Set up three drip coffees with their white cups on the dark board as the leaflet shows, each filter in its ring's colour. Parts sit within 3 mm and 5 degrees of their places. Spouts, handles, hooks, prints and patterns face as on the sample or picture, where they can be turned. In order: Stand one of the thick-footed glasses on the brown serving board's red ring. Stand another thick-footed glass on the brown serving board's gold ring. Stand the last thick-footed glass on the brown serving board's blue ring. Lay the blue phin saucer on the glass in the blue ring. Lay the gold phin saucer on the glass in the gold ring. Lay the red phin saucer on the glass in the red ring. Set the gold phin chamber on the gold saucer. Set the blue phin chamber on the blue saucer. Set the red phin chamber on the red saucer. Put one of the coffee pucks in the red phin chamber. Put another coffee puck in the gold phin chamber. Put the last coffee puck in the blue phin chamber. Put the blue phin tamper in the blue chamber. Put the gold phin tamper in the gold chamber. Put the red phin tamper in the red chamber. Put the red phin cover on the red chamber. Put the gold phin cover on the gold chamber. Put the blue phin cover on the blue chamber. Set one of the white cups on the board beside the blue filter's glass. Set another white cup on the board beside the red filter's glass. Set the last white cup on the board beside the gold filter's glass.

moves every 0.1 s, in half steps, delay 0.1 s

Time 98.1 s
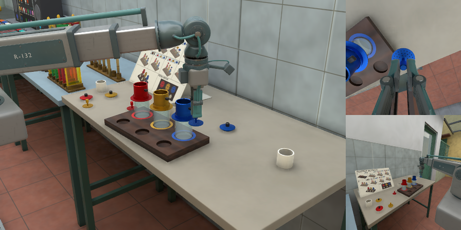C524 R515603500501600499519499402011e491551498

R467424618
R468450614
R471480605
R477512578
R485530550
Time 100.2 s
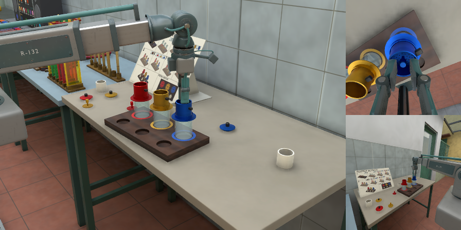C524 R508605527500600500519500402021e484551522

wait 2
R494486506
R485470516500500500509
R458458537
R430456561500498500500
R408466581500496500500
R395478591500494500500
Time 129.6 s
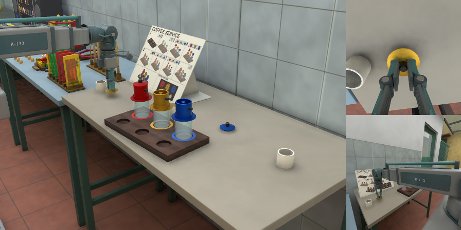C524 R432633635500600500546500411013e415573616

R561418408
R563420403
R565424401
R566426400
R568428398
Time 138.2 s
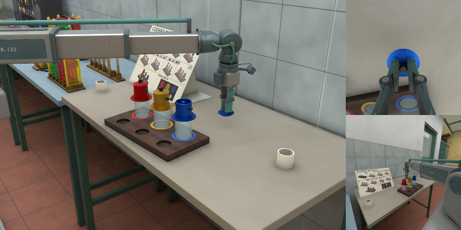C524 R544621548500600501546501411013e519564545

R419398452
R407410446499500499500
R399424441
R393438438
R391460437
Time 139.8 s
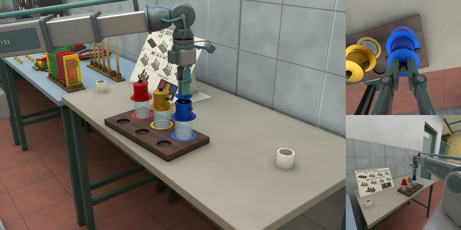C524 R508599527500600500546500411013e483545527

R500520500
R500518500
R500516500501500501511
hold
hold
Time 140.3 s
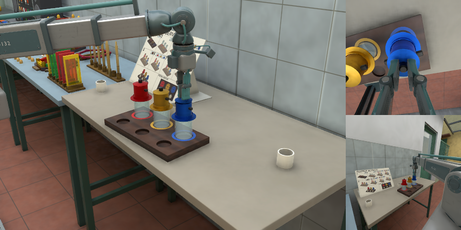C524 R508603527500600500546500411013e483549527

R500502500
hold
hold
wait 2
R500486500
R503470497
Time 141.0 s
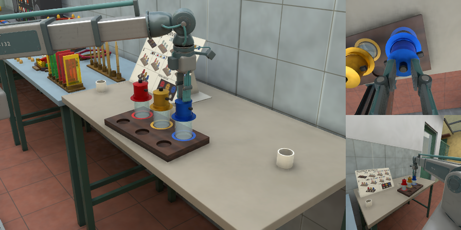C524 R508604527500600500546500411024e483549527

R518456490
R539450480500500500540
R569464463
R595486450
R612512442
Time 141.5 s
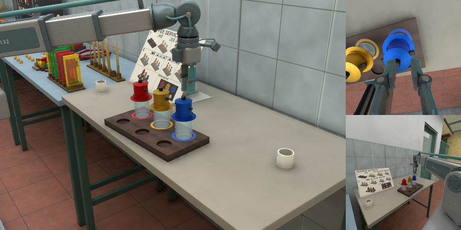C524 R511597525500600500546500411024e488543525

R621530436
R621544436499500499500
R618552436
R616558437
R616562440
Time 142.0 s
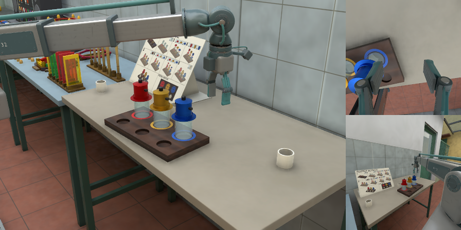C524 R536602512500600500546500411064e511547514

R615564439
R615566439
R614566440
R614564440
R612562442
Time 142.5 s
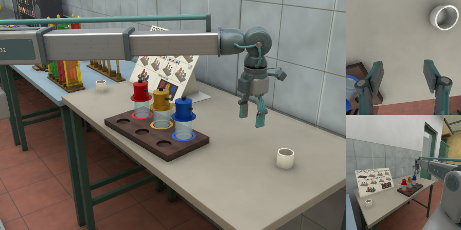C524 R557613501500600500546500411064e534558503

R607558444
R588548455
R563538466
R536522480
hold
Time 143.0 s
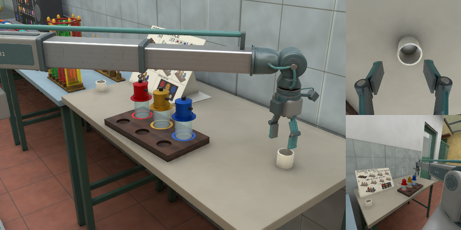C524 R579626489500600500546500411064e554568493

hold
hold
hold
R500516500
R500530500
R500542500
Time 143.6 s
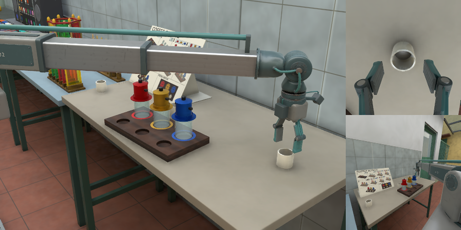C524 R581627488500600500546500411064e556570492

R500546500
R499538499
R500528500500500500474
R500516500
R500510500
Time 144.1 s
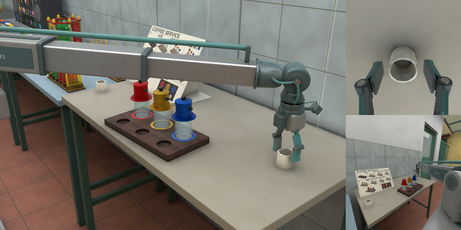C524 R581635488500600500546500411064e556577492

hold
hold
hold
hold
R500502500500500500491
hold
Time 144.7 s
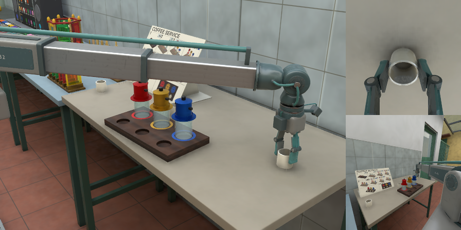C524 R581636488500600500546500411045e556578492

hold
hold
R494490497
R484478496
R453468491
R419466491500498500500
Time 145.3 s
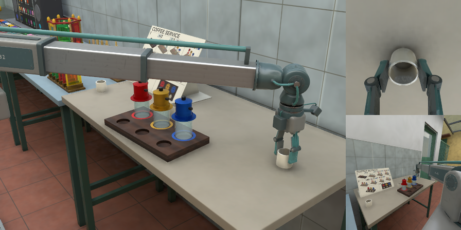C524 R580635488500600500546500411045e555577492

R387468493500496500500
R370468499
R360470507500496500500
R356472514500496500500
R356476522500494500500
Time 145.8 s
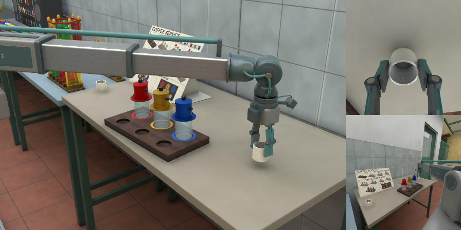C524 R559629487500600500547500412045e534571492

R358478526500494500500
R359478534500494500500
R361480538501494501500
R362480545501494501500
R362484550
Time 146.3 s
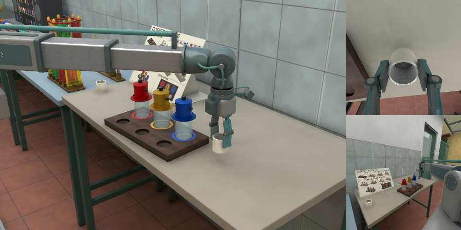C524 R531624492501600500551499414045e506567497

R365486559500496500500
R368492564499496501500
R375500569499494501500
R385510570
R413520561501496501500
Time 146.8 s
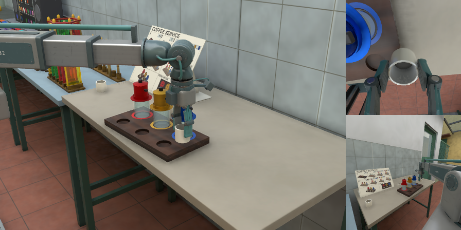C524 R504622504501600500553499416045e479565508

R441526546
R471522525
hold
R496504504
hold
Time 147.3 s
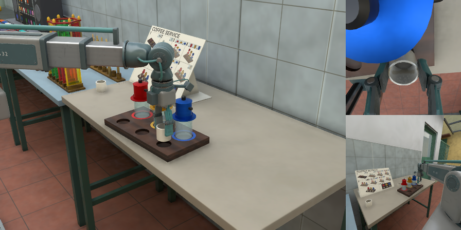C524 R492626513500600500555500416045e467568516

hold
R500500500
R500508500
R500520500
R500530500
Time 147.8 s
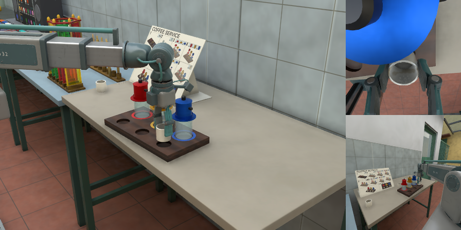C524 R492626513500600500555500416045e467568516

R500532500
R500526500
R500522500
R500516500499500499511
R500510500
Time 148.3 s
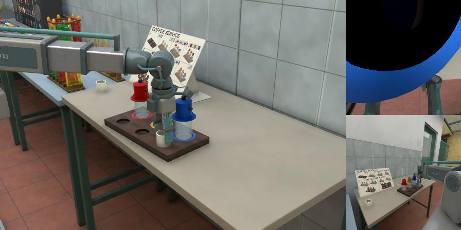C524 R492632513500600500555500416045e467573516

hold
R500502500500500500500
hold
hold
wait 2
R500484500
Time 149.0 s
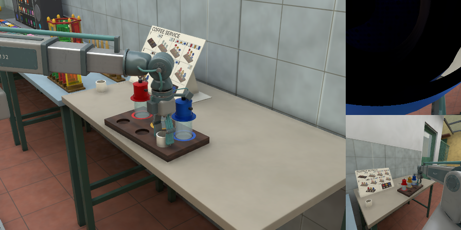C524 R492633513500600500555500416056e467574516

R500466500
R500430503500498500500
R500402506500496500508
R502376516500492500500
R502366527500490500500
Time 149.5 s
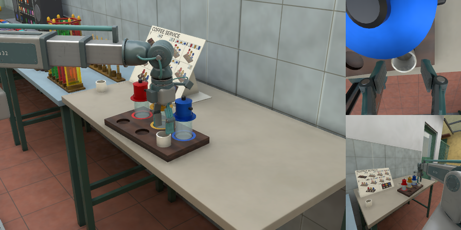C524 R492622513500600500556500417058e467567516

R505366547500488500500
R508374566500486500500
R513394593501486501500
R515420614501486501500
R516456633501484501500
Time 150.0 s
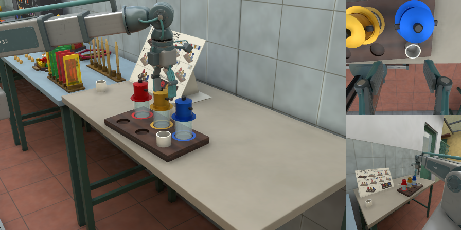C524 R493597525500600500563500422064e468545524

R518488643500484500500
R517518644500484500500
R518538643500484500500
R516556636501486501500
R516570630501486501500
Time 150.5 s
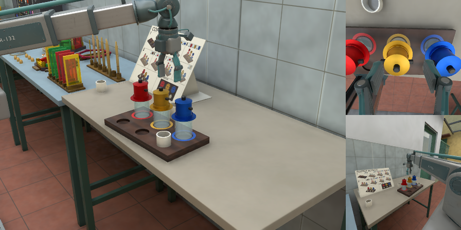C524 R497596550500600499570499429064e472542547

R515582623501486501500
R515594614501486499500
R513604599501486499500
R508610580501488499500
R507598554
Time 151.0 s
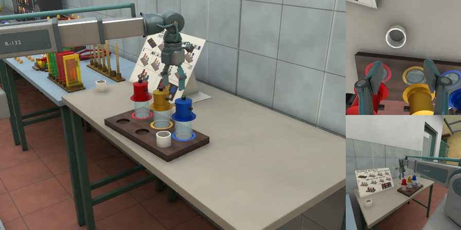C524 R500614576500600500577500437064e476556568

R503578531500494500500
R502546513
hold
hold
R500502500
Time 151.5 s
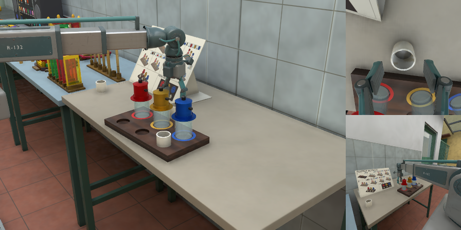C524 R501627581500600500579500439064e477569574

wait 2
R500516500
R500530500503500500500
R500542500
R500544500
R500538500500500500500
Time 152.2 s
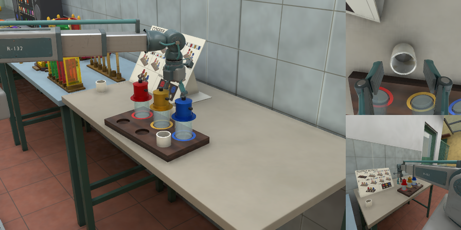C524 R501630581500600500580500439064e477572574

R500530500500500500474
R500518500
hold
R500504500
hold
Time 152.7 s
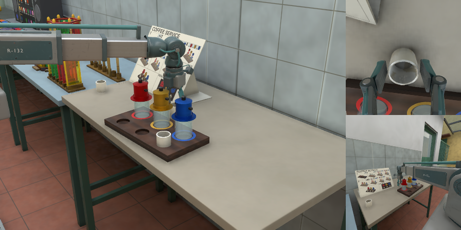C524 R501636581500600501580501439048e477577574

hold
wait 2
R500486500500500500490
R500468500
R500436500
R499406499
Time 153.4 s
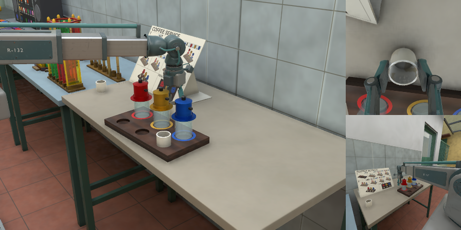C524 R501633581500600501580500439045e477576574

R494382497500502500500
R489368495
R479364488499504501500
R467366482
R449374473499504501500
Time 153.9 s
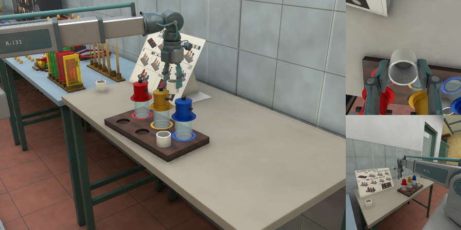C524 R499612581500600501579500439045e475556573

R433384463
R414402453500504500500
R400422445
R389448440500504500500
R382472436
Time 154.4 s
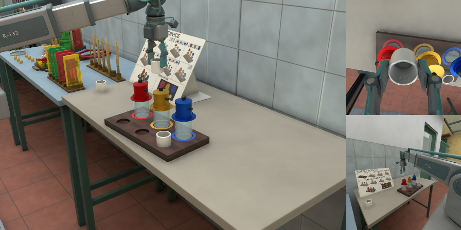C524 R486590573500600500577500437045e462538567

R382502436499504501500
R384532438
R401566447499504501500
R419594455
R443616470500504500500
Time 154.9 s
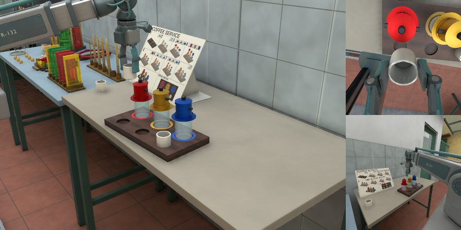C524 R463591561500600500576500435045e439539555

R461628479
R477632489
R487628493499502499500
R494604497
R497576497500502500500
